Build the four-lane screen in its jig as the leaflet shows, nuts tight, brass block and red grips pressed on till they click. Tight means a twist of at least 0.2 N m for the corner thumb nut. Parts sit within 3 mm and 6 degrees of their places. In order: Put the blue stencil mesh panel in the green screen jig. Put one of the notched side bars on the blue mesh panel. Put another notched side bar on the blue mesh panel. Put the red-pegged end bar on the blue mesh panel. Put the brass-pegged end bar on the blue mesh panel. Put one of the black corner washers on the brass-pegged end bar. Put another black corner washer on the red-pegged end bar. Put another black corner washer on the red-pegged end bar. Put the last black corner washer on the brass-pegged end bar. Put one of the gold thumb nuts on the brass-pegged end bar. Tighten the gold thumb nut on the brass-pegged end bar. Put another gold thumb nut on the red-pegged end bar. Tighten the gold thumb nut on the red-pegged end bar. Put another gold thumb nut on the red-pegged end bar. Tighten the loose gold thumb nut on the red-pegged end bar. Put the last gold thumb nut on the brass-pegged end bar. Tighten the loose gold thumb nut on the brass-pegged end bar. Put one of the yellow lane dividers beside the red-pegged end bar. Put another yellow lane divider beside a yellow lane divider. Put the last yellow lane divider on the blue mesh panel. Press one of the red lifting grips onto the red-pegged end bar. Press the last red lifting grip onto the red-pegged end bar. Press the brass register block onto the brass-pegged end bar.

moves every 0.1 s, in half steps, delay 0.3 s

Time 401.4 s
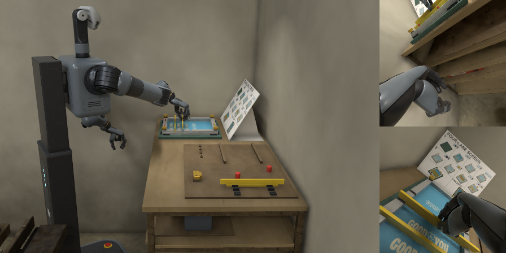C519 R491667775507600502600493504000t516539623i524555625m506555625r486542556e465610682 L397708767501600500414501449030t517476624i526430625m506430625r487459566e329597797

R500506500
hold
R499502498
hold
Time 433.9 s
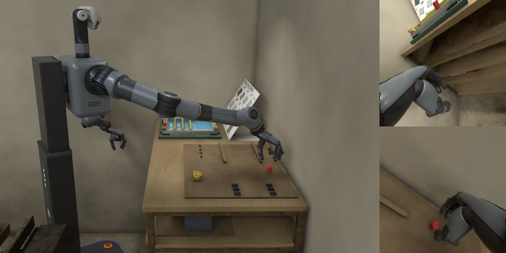C519 R588668630500600501600500496040t516518623i526575624m506575624r487541567e478602606 L398708767501600500414501449030t517476624i526430625m506430625r487459566e329597797

hold
hold
R501506502t500505500i500496500m500496500
R501512502
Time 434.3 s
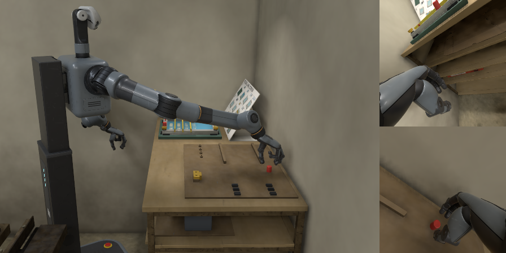C519 R588669630501600501600499496040t516518623i526575624m506575624r487541567e478602607 L397708767501600500414501449030t517476624i526430625m506430625r487459566e329597797

R501520502t500505500m500496500
R500526500t500504500i500497500m500496500
R500522500t500504500i500497500m500496500
R498516501t500504500i500497500m500496500
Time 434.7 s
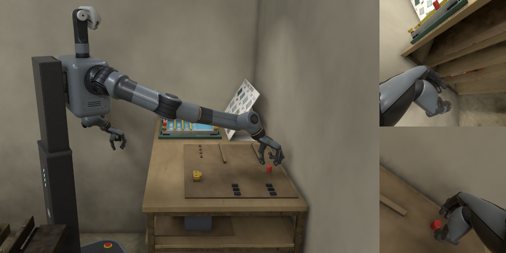C519 R588671630501600500600499496034t516522624i526573624m506572624r487541567e478603607 L397708767501600500414501449030t517476624i526430625m506430625r487459566e329597797

Rt500504500i500497500m500496500
Rt500504500i500497500m500496500
Rt500504500i500497500m500496500
Rt500504500i500497500m500496500
